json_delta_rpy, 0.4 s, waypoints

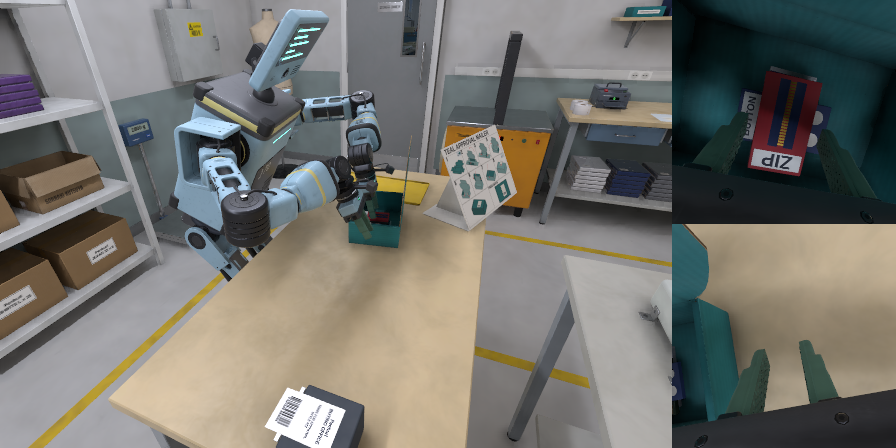R 498 -224 113, 46 1 -89, 1 -100 -1, 30. L 490 -1 64, 25 -1 -97, 1 -100 1, 68. Base. Camera 609 -1078 650, -20 84 -51, 97 22 -2

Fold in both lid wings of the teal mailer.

{"right": {"position": {"x": -0.4, "y": 0.1, "z": 0.7}, "rotation": {"roll": 0.0, "pitch": -0.1, "yaw": 0.0}}, "left": {"position": {"x": 0.2, "y": -0.8, "z": 85.1}, "rotation": {"roll": -0.1, "pitch": 0.0, "yaw": 0.0}}, "base": {"forward": 0.1, "left": 0.0, "turn_left": 0.0}}
